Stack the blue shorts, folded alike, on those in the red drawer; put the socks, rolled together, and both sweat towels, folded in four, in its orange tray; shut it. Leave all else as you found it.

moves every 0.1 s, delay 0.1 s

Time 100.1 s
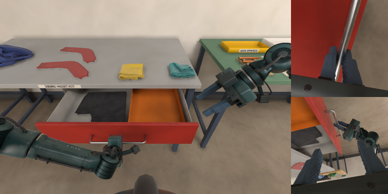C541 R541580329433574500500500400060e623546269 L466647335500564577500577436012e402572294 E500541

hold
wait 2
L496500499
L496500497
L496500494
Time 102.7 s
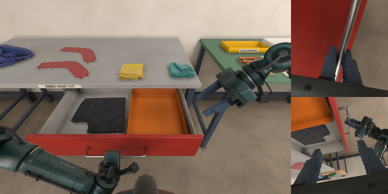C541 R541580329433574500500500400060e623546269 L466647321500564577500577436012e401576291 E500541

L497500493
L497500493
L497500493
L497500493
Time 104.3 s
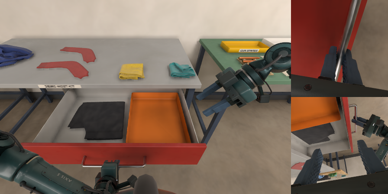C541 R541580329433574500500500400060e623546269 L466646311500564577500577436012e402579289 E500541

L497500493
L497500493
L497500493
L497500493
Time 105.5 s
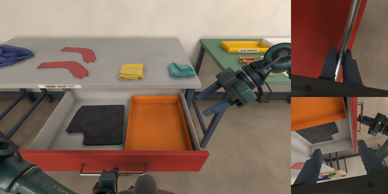C541 R541580329433574500500500400060e623546269 L466647304500564577499577436012e401584285 E500541

hold
hold
hold
L500500500500500500500
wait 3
L500500500500500500538
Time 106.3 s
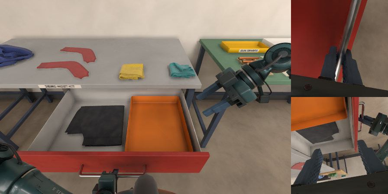C541 R541580329433574500500500400060e623546269 L466647303500564577499577436012e401584285 E500541

L499500499
L498500498500499500500
L498500498
hold
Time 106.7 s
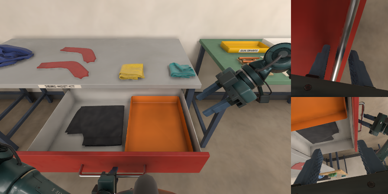C541 R541580329433574500500500400060e623546269 L465647303500564577500577436042e401585284 E500541

hold
hold
L500499500
L499498499499500500500
L495497497497500500500
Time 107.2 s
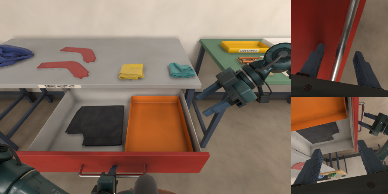C541 R541580329433574500500500400060e623546269 L465646302500564577500577436050e400584284 E500541

L491496495495500500500
L485492492494500500500
L480489490494500500500
L475488488494500500500
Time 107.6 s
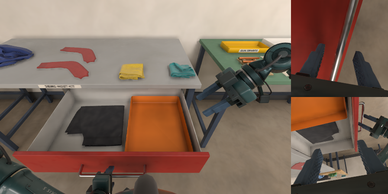C541 R541580329433574500500500400060e623546269 L460644299500570571500571430050e393579282 E500541

L473487487495499500500e468483478
L483491492497499500500e478491481
hold
L500500501
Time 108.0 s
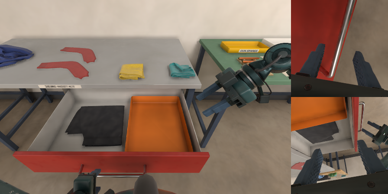C541 R541580329433574500500500400060e623546269 L452639295499575567501567425050e384574276 E500541

hold
hold
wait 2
L500501501
hold
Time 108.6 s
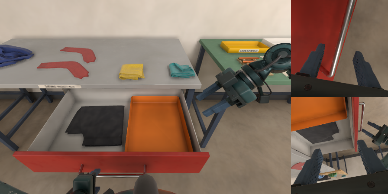C541 R541580329433574500500500400060e623546269 L452640295499574567501567426050e384574276 E500541

hold
hold
R500498500 L500498500
R500492500e500493500 L500492500e500492500
R500485500e500484500 L500485500e500484500
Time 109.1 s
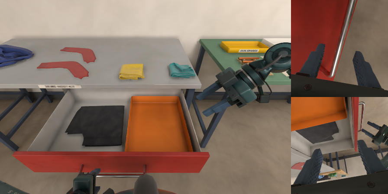C541 R541580329433574500500500400060e623546269 L452639295499575567501567425050e384574275 E500541

R500479500e500479500 L500479500e500478500
R500474500e500477500 L500474500e499476500
R500473500e500476500 L500472500e498475500
R500475500e500477500 L500475500e499477500
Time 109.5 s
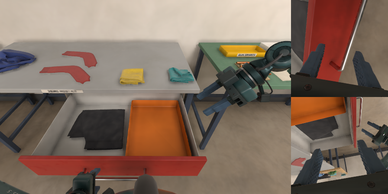C541 R541579329433574500500500400060e623546269 L452638295499575567501567425050e383574276 E500541

R500479500e500479500 L500479500e500479500
R500480500e500479500 L500480500e500479500
R500479500e500478500 L500480500e500478500
R500483500e500479500 L500483500e501479500
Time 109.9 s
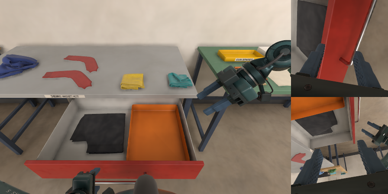C541 R541579329433574500500500400060e623546269 L452638295499574567501567426050e383574276 E500541

R500490500e500485500 L500489500e501486500
hold
R500499500
hold
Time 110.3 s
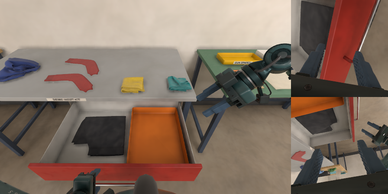C541 R541580329433574500500500400060e623546269 L452640295499575567501567426050e384574276 E500541

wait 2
R500500500
B500501500
B500503500
B500505500
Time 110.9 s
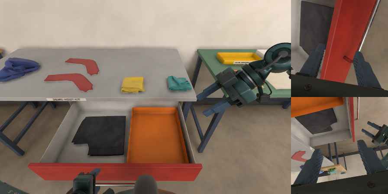C541 R541580329433574500500500400060e623546269 L452639295499574567501567426050e383574276 E500541

B500507500
B500509500
B500511500
B500512500
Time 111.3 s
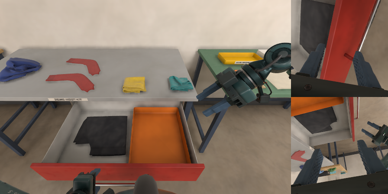C541 R541580329433574500500500400060e622546269 L452639295499574567501567426050e383574276 E500541

B500513500
B500515500
B500517500
B500519500
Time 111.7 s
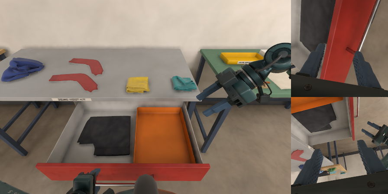C541 R541580329433574500500500400060e622546269 L452639295499574567501567426050e383574276 E500541

B500521500
B500522499
B500523499
B500525500
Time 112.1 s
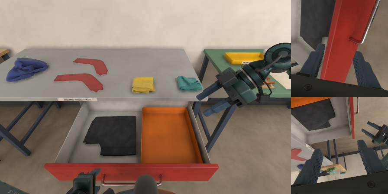C541 R541580329433574500500500400060e622546269 L452639295499574567501567426050e382574276 E500541

B500527500
B500528500
B500528500
B500530500
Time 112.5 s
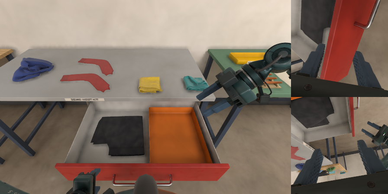C541 R541580329433574500500500400060e622546269 L452639295499574567501567426050e382574276 E500541

B500531500
B500532500
B500534500
B500535499
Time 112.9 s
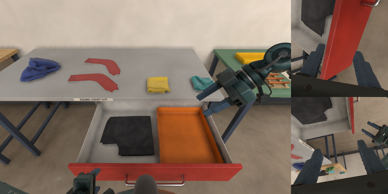C541 R541580329433574500500500400060e621546269 L452639295499574567501567426050e382574276 E500541

B501535499
B501536500
B500537500
B500537500
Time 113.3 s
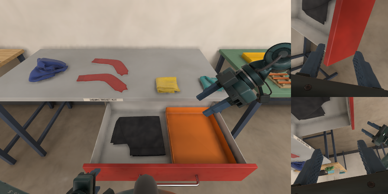C541 R541580329433574500500500400060e621546269 L452639295499575567501567426050e381574275 E500541

B500538500
B500539500
B500539500
B500539500
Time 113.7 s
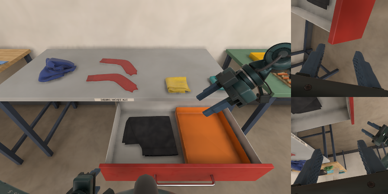C541 R541580329433574500500500400060e621546269 L452639295499574567501567426050e382574275 E500541

B500540499
B500540499
B500540500
B500540500
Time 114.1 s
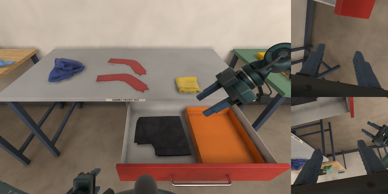C541 R541580329433574500500500400060e621546269 L452639295499574567501567426050e382574276 E500541

B500540500
B500540500
B500539500
B500539499
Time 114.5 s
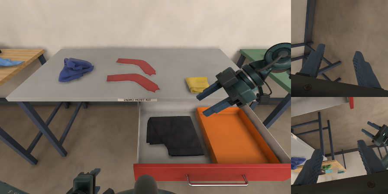C541 R541580329433574500500500400060e621546269 L452639295499574567501567426050e382574276 E500541

B500539499
B500539500
B500538500
B500537500
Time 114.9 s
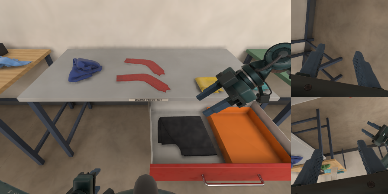C541 R541580329433574500500500400060e621546269 L452639295499574567501567426050e382574276 E500541

B500536500
B501536500
B501535499
B500534499
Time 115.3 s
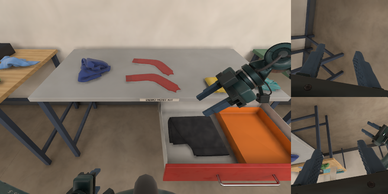C541 R541580329433574500500500400060e621546269 L452639295499574567501567426050e382574276 E500541

B500533500
B500532500
B500531500
B500530500
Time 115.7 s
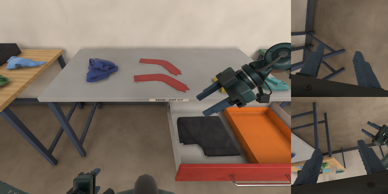C541 R541580329433574500500500400060e621546269 L452639295499574567501567426050e382574276 E500541

B500528500
B500527500
B500525500
B500524500
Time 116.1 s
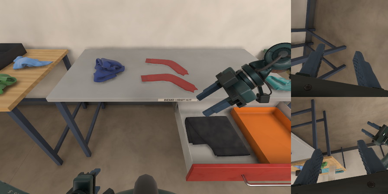C541 R541580329433574500500500400060e622546269 L452639295499574567501567426050e382574276 E500541

B500523500
B500521500
B500519499
B500518499
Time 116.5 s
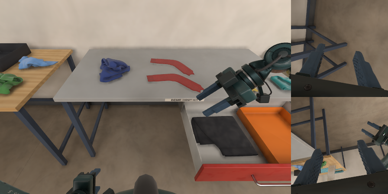C541 R541580329433574500500500400060e622546269 L452639295499574567501567426050e383574276 E500541

B500517500
B500515500
B500513500
B500511500
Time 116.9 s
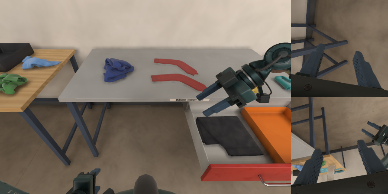C541 R541580329433574500500500400060e623546269 L452639295499574567501567426050e383574276 E500541

B500509500
B500508500
B500506500
B500504500
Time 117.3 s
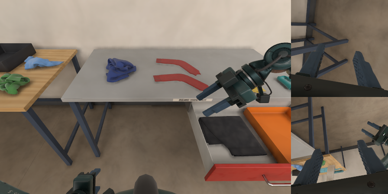C541 R541580329433574500500500400060e623546269 L452639295499574567501567426050e383574276 E500541

hold
hold
hold
R514506502501496494495
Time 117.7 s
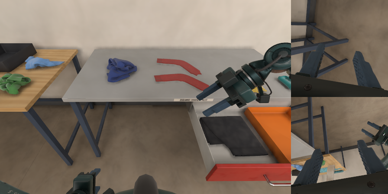C541 R541580329433574500500500400060e623546269 L452639295499574567501567426050e384574276 E500541

R528513505503493489500
R532515507503492487500
R532514506503492486500
R532514506504491486500
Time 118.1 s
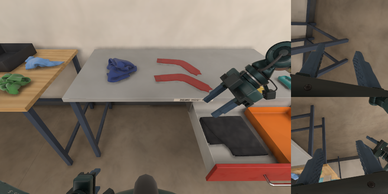C541 R552585331446584497511503401055e623546270 L452639295499574567501567426050e384574276 E500541

R533514506504491486500
R533514507503492487500
R532514507503492487500
R532514506503492486500
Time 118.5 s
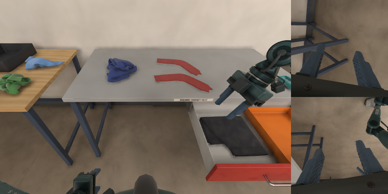C541 R567591334464593496524505403055e622545271 L452639295499574567501567426050e384574276 E500541

R533513507503492486500
R532513507503491486500
R532513507503491486500
R532512507504492487500e501496499
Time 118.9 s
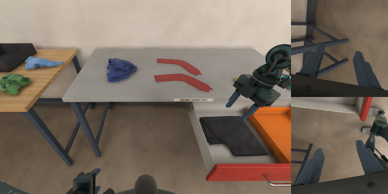C541 R582597337485599497538503408055e622546271 L452639295499574567501567426050e384574276 E500541

R531511507503493488500
R519507504502495492500
hold
R500500500
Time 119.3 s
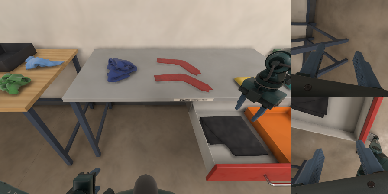C541 R592601339500600500547500412055e622544271 L452639295499574567501567426050e384574276 E500541

hold
hold
hold
R499500500
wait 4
L502502500499499498500
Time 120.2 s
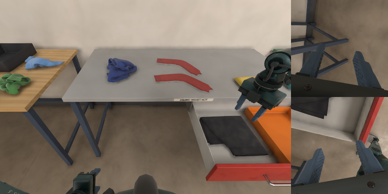C541 R592601339500600500546500411055e622544271 L452639295499574567501567426050e384574276 E500541

L504504500497497496500
L507507499494495494500e503499504
L510510498492494491500e504497507
L514511498490491488500e504498507
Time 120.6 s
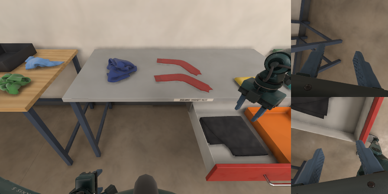C541 R592601339500600500546500411055e622545271 L455643295502579561513560421050e385574277 E500541

L517511497487488486500e505499507
L521511497484486484500e506498509
L525509496482483482500e506498509
L529506495480480480500e507497510
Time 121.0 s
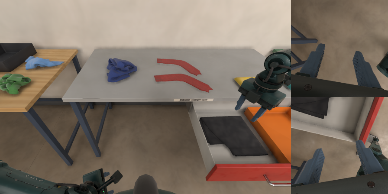C541 R592601339500600500546500411055e622545271 L464647294512590543543534417050e388574281 E500541

L534502495478477478500e508497511
L539496496475474477500e509497511
L543488497473472476500e509495511
L547480499470469476500e510494512
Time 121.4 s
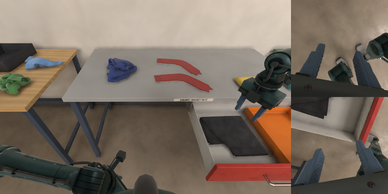C541 R592601339500600500546500411055e622544271 L481646292533593518577485438050e392573286 E500541

L550471502468468475500e511495512
L552463506467468475500e510494512
L552455510465468475500e511494511
L551447515463469475500e511494511
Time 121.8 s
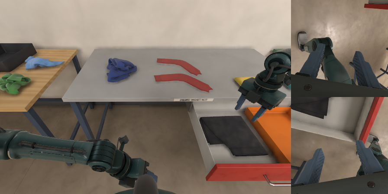C541 R592601339500600500546500411055e622545271 L504630295563577499577437500050e397570291 E500541

L547442520463470475500e510494510
L543438524463472476500e510494509
L537436528463475476500e510495508
L531437530464477477500e509494508
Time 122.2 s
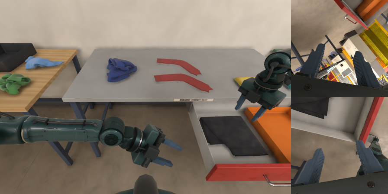C541 R592601339500600500546500411055e622545271 L523603306589546497537434565050e402567296 E500541

L525440531466480478500e509494508
L518444530469483480500e508495506
L513449529472486481500e507496505
L509457526476488483500e505497504
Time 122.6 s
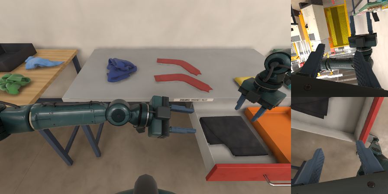C541 R592601339500600500546500411055e622545271 L532578319598516508498468595050e406564299 E500541

L505465523479490486500e504498503
L503472518483493489500e504497503
L502480514489495492500e504498503
L501488508493497495500e502500502
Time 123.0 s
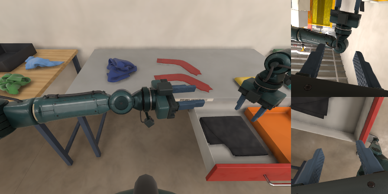C541 R592601339500600500546500411055e622545271 L534565328598502517483495598050e408563300 E500541

L500495503497499497500e501500499
hold
L500501500500500500500
hold
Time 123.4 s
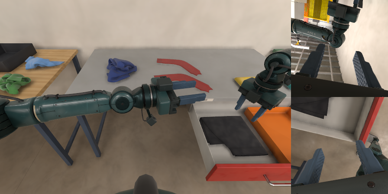C541 R592601339500600500546500411055e622545271 L534564329598500518482498598050e408564300 E500541

hold
B503500500
B510500500
B518500500
